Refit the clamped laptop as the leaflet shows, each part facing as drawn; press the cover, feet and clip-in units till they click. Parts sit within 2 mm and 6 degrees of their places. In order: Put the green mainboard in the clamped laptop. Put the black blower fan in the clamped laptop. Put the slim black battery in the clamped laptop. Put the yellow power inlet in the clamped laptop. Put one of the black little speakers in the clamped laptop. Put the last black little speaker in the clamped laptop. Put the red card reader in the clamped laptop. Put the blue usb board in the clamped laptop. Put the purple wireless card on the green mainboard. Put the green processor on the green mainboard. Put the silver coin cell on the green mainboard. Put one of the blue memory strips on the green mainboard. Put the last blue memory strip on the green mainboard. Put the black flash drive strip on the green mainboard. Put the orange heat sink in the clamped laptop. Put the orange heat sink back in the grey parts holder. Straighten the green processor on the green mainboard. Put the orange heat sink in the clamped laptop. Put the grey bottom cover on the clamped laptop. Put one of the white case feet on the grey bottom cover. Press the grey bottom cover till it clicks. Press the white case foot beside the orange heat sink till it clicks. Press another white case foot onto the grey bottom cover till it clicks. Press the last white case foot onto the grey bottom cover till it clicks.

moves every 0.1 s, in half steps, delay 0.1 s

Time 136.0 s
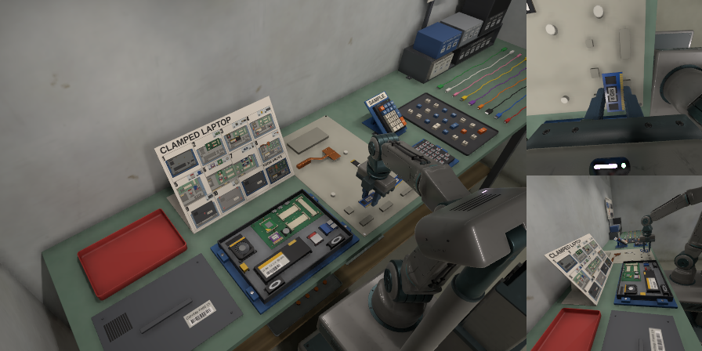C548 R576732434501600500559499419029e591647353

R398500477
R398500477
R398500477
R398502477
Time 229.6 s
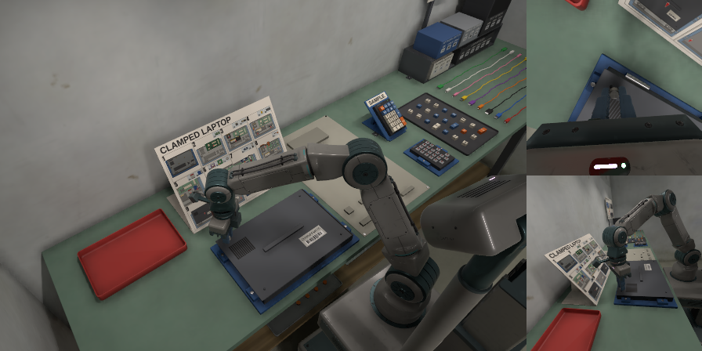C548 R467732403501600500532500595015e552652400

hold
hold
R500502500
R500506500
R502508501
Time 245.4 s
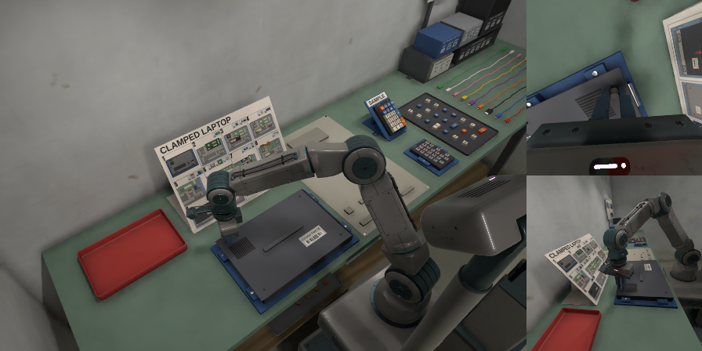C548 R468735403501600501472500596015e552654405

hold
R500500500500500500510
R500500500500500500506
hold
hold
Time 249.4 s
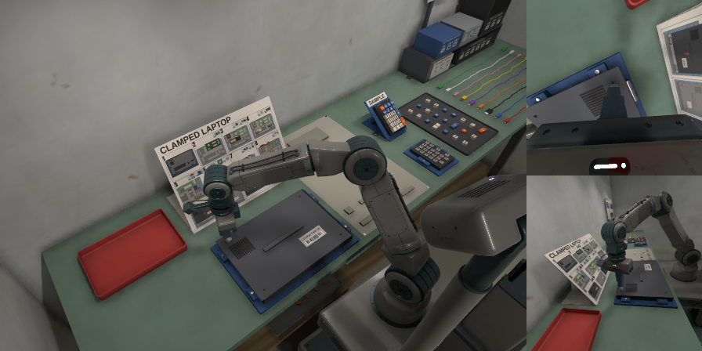C548 R467728403501600501472500596003e553653403

R500488500
hold
hold
hold
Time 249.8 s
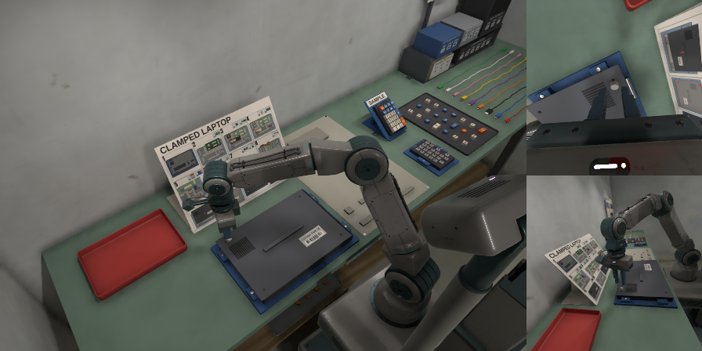C548 R467725403501600501472500596023e553653403

R515500501500496500500
R533500501500492500500
R559500502500486500500
R574502503500482500500
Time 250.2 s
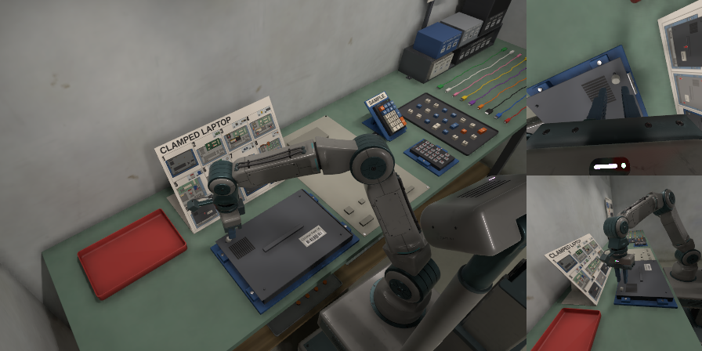C548 R471725403501600501468500595023e556651402

R588502503500478500500e576462472
R594502503500478500500
R596504504500478500500
R595504502500476500500
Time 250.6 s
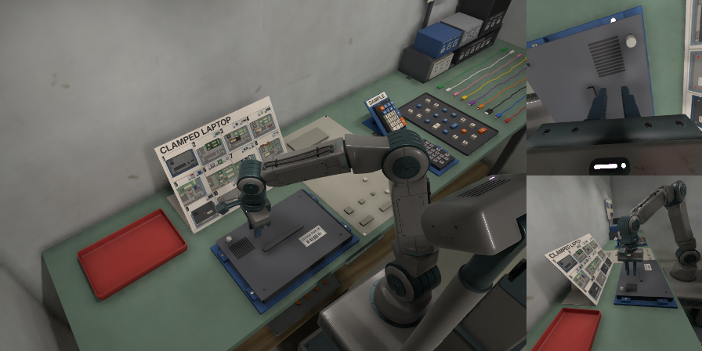C548 R490726404500600501454500589023e572643396

R586508502501478498500
R574514503501482498500
R547520503
R524520501
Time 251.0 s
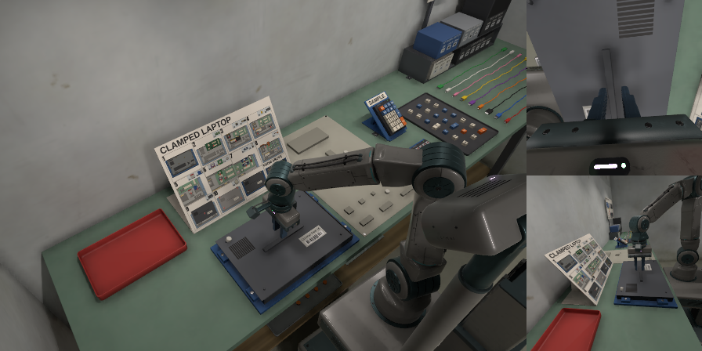C548 R507728405500600501441499581023e584638379

R506514501498500499500
hold
R500500500
hold
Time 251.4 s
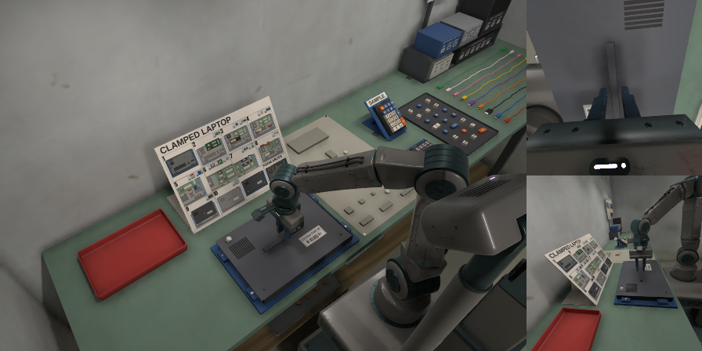C548 R509731405501600500441500581023e585638377

hold
R500506500
R500514500
R500516500
R500516500
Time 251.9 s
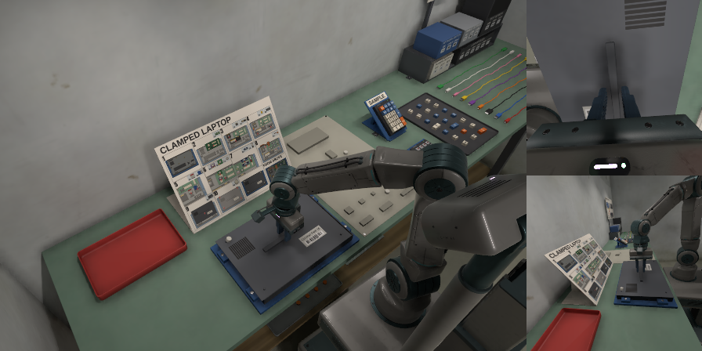C548 R509733405501600500441500581023e584638378

R500514500
R502512501
R500508500
R500504500
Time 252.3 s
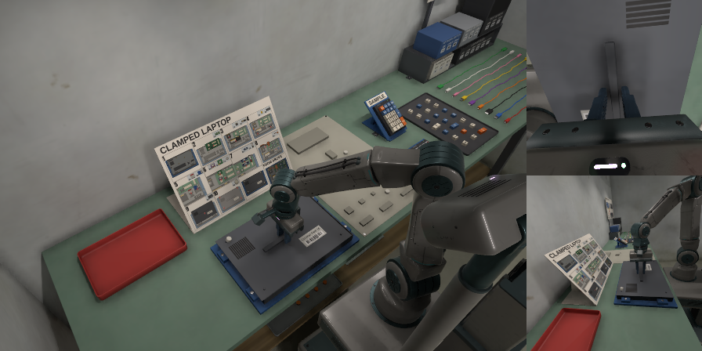C548 R509735405501600500441500581023e584638380

hold
R500500500500500500477
hold
hold
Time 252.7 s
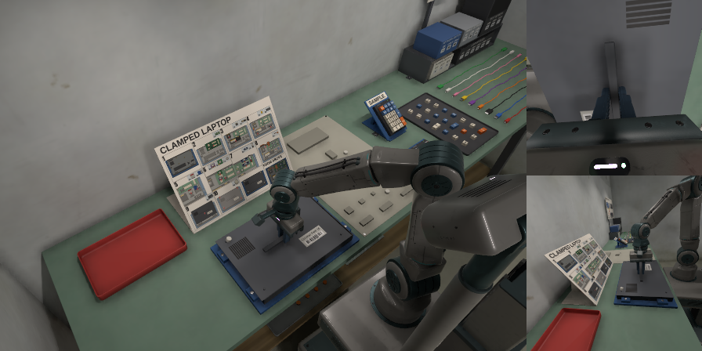C548 R509736405501600500441500581013e583638380

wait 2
R500498500
R500494500
R500492500
R500490500
R502492501
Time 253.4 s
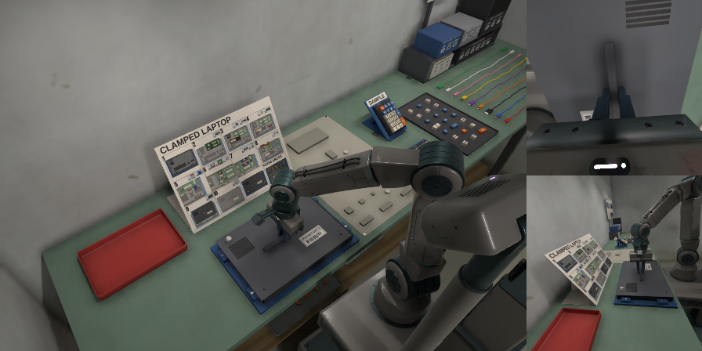C548 R509735405501600500441500581013e584638380

R503492504
R505494504
R506496505
R507498504
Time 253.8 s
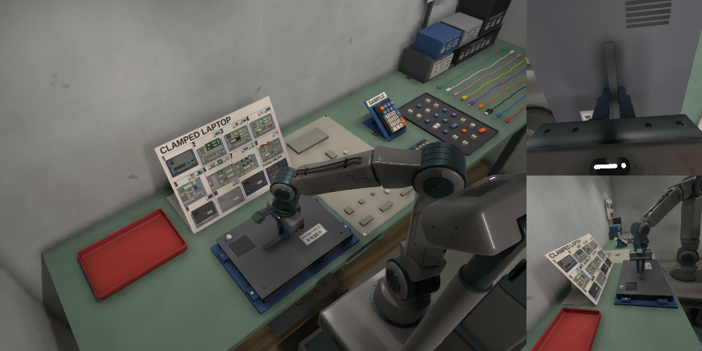C548 R509734405501600500441500581013e584638379

R505498503
hold
hold
hold
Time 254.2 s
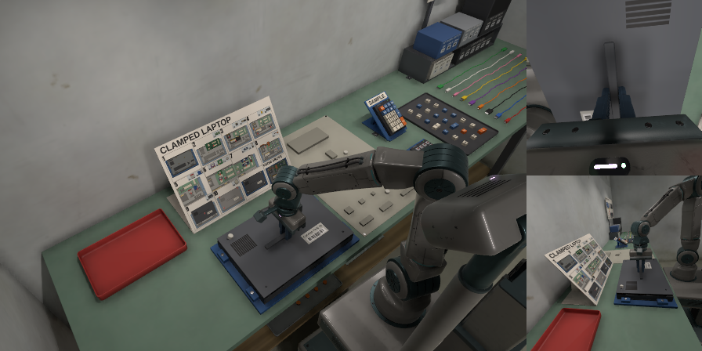C548 R511734406501600500441500581013e584638378

R500502500
R498506499500498500500
R498508499
R500506500
R502510501
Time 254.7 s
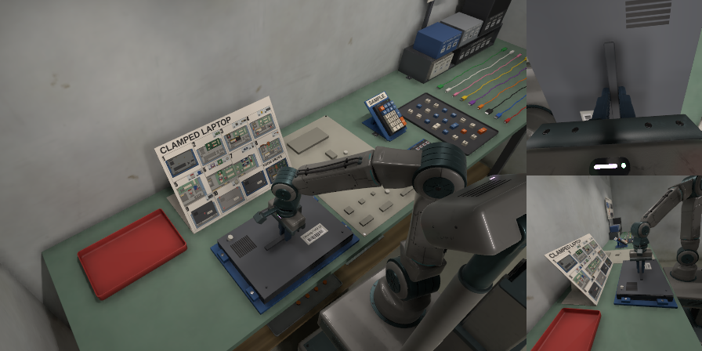C548 R510735406501600500440500580013e584638379

R500514500
R500518500
R500522500
R500524500
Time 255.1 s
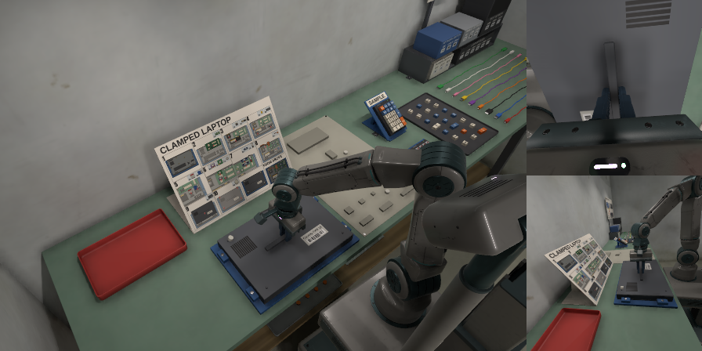C548 R511736406501600501440500580013e584638379

hold
hold
R500508500
R500496500
R500492500
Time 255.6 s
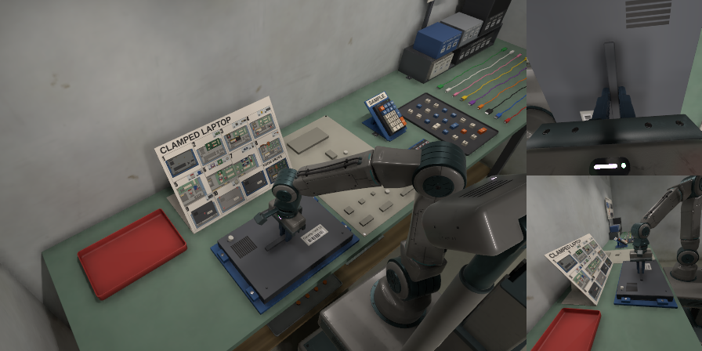C548 R511736406501600501440500580013e584638379

hold
hold
R498494499500500500510
R498494499500500500506
hold
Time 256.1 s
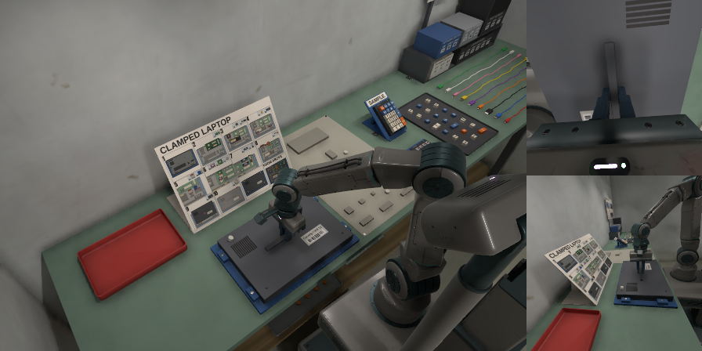C548 R510735406501600501440500580023e584638379

R502500501
R502498501
R500486500
R494472499
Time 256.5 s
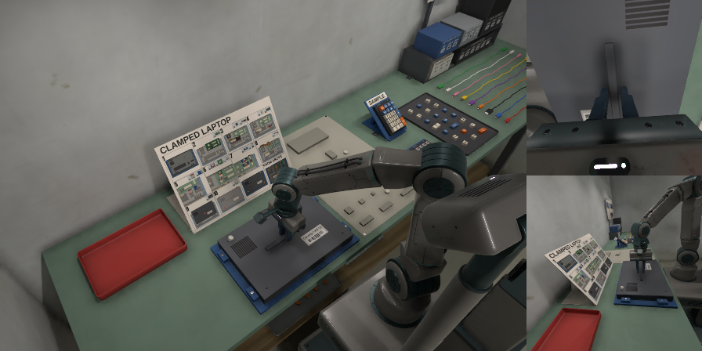C548 R510735406501600500440500580019e584638378

R473466500496500503500
R451468501494500508500
R426480502489500514500
R407490499486500520506
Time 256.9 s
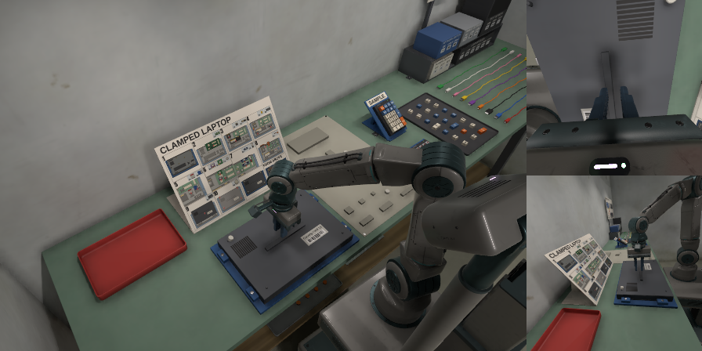C548 R505728406498600498441500580019e583638380

R397496501485500522500
R400498500485500522500
R406500501486500520500e460532574
R415504501487500518500
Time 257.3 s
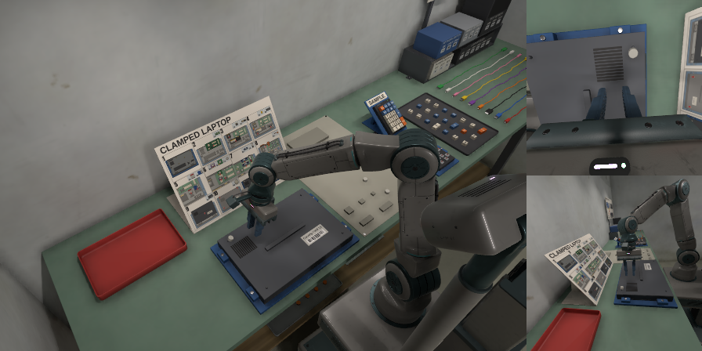C548 R484727406484598488440500580025e576642396

R438510499492500512500
R463514498
R484510497
R496504500
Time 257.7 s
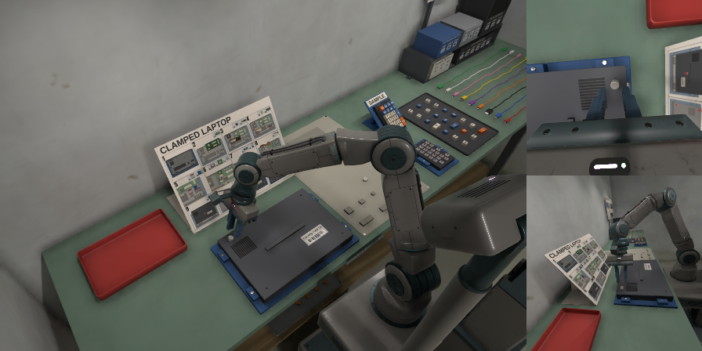C548 R471729405476595482440500580025e568648406

hold
hold
R500504500499506502500
R501506498498512504500
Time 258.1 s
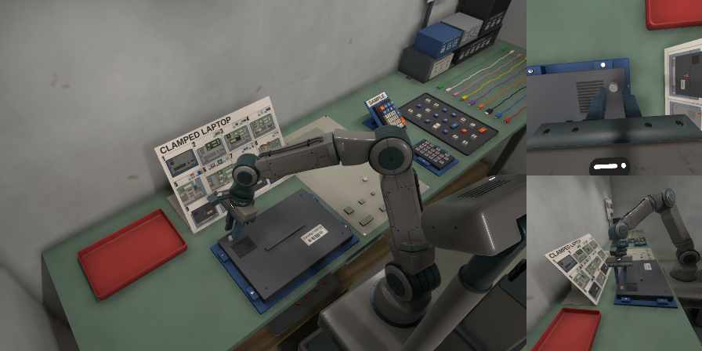C548 R470729405476595482440500580025e568648406

R501508498497518505500
R499510497497522505500
R497512496496520505500
R497512496496516505500
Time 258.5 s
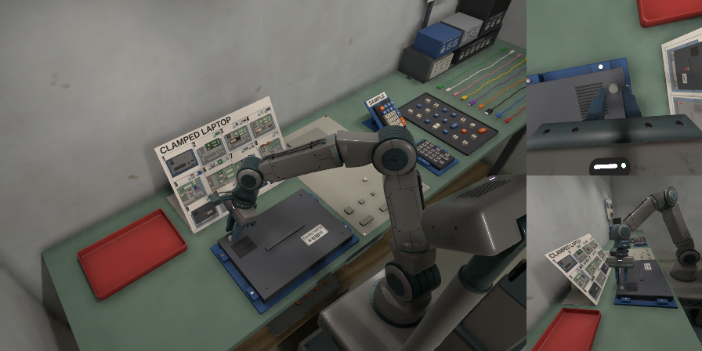C548 R470731405471594484450500587025e569647404

R496516498
R495516497
R495512497
hold
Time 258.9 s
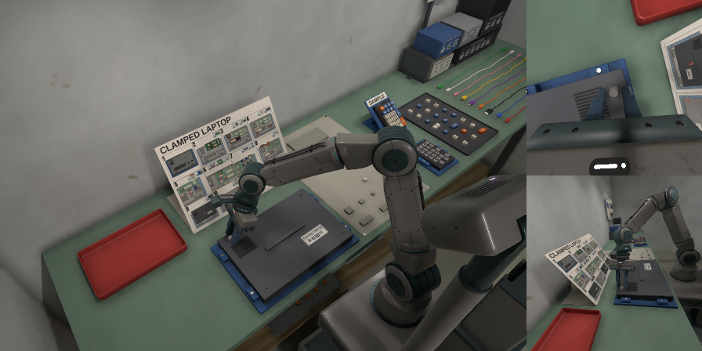C548 R469734404468593484457500590025e569647404

hold
R500500500500500500475
hold
hold
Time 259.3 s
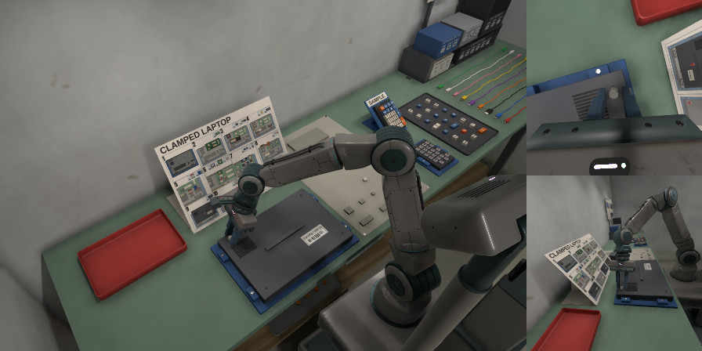C548 R469735404468593484457500590023e569647404

hold
hold
R502496501
R502492501
R500490500
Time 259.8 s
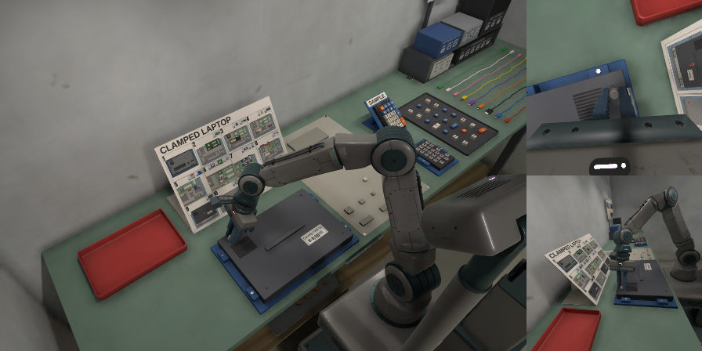C548 R469734404468593484457500590014e569647404

R498490499501500498500
R498492499506500492500
R496498498511500483500
R495502497511502477500
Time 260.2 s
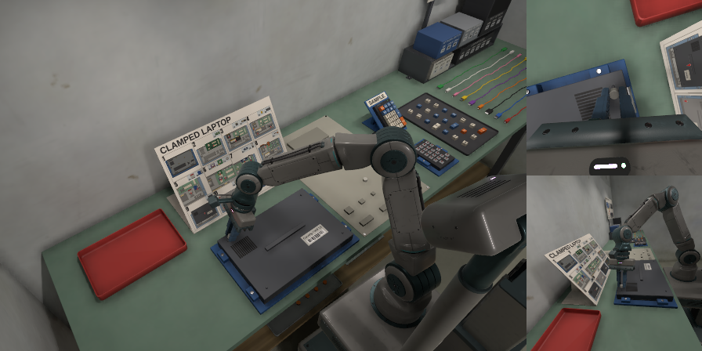C548 R469732404472595487457499590014e568647403

R495502497510502476500
R497502496511500478500
R496502498511500477500
R496502498511500477500
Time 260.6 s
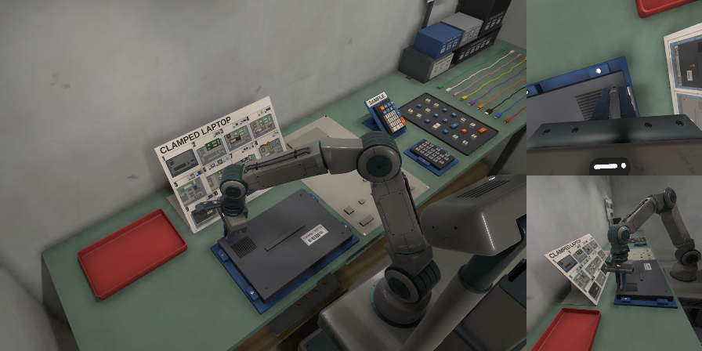C548 R468733404488599495457500590014e560649402

R496500498511500478500
R498500499506500487500
hold
hold
